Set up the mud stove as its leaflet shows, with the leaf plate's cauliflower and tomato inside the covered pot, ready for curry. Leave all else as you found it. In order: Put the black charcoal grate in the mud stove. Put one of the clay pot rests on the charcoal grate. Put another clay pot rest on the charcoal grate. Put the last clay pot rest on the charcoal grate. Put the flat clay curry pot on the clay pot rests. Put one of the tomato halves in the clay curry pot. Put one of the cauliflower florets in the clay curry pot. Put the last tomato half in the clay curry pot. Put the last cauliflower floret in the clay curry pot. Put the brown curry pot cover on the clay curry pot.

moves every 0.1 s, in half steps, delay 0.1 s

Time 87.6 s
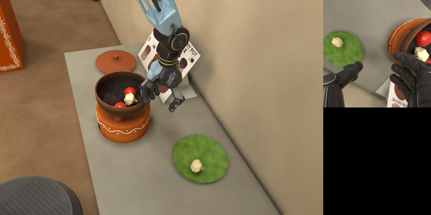C546 R517673421499600500421499562067t500454676i530544678m500544678r470544678e460509389

R563562438498518499500
R564562439498518499500
R565562442500516497500
R565560442500516497500
R564560439500518497500
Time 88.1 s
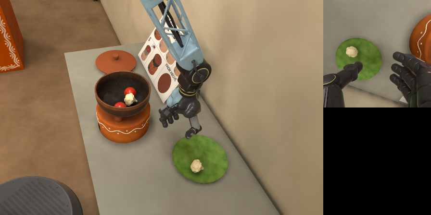C546 R535690405499600500432500574067t500454676i530544678m500544678r470544678e471527381

R563560441501518498500
R560558444501516498500
R552552450500514497500
R540538465500510497500
R524522478498508499500
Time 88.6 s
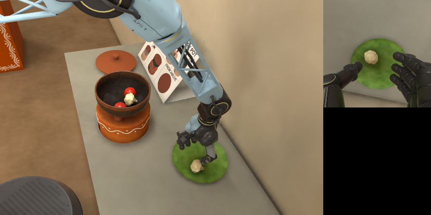C546 R552705390499600500444499583067t500454676i530544678m500544678r470544678e479548373

R511508491
R503502500
hold
hold
R500512500
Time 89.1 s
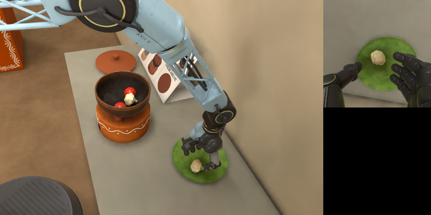C546 R555709387499600500447500585067t500454676i530544678m500544678r470544678e480552372

R500528503
R499544504
R499554504
R499550502
R500538500t500502500i500498500m500498500r500498500
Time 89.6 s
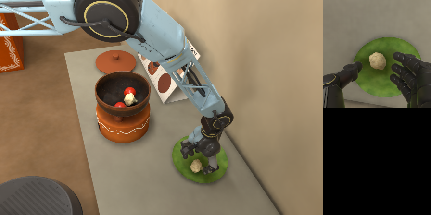C546 R555717388499600500447500585067t500454676i530544678m500544678r470544678e482560373

R500524500t500505500i500495500m500495500r500495500
R500516500t500509500i500491500m500491500r500491500
R500508500t500511500i500489500m500489500r500489500
Rt500512500i500488500m500488500r500488500
Rt500512500i500488500m500488500r500488500
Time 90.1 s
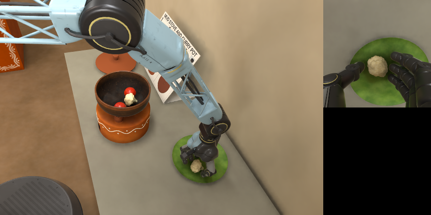C546 R555724388499600500447500585053t500460676i530537678m500537678r470537678e483566374

Rt500501500i500499500m500499500r500499500
Rt500503499i500500499m500498499r500500499
Rt500506498i500500499m500496498r500501499
Rt500508497m500495498r500498499
Rt500509498i500496500m500493499r500496500
